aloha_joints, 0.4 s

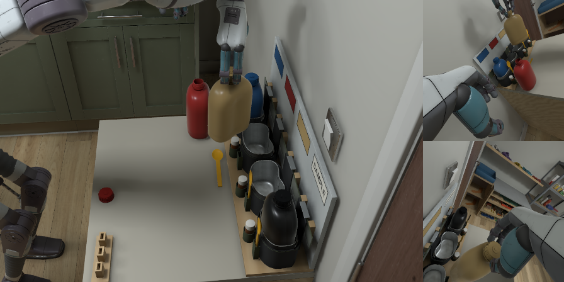R joints 153 8 -128 63 -71 110 -45, 840 -109 403, -2 -1 -100, -14 -99 1, 32, tips 10 30 151, 35 81 154, 9 84 154. L joints 121 88 -83 119 97 -52 -4, 630 385 284, 13 -9 -99, -81 57 -15, 52, tips 21 -22 153, 34 -94 155, 9 -95 154. Torso joints 415. Base. Camera 816 -1060 1102, -2 71 -70, 100 4 1
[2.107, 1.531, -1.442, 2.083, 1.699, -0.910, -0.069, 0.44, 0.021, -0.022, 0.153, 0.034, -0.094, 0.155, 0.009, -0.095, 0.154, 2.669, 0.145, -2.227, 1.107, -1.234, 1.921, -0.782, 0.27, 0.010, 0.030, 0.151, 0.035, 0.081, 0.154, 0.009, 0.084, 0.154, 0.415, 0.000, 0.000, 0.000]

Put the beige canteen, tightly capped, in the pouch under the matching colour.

[2.107, 1.531, -1.442, 2.083, 1.699, -0.911, -0.069, 0.44, 0.021, -0.022, 0.153, 0.034, -0.094, 0.155, 0.009, -0.095, 0.154, 2.657, 0.228, -2.167, 1.170, -1.443, 1.783, -1.063, 0.15, 0.018, 0.064, 0.142, 0.032, 0.067, 0.150, 0.008, 0.067, 0.148, 0.415, 0.000, 0.000, 0.000]
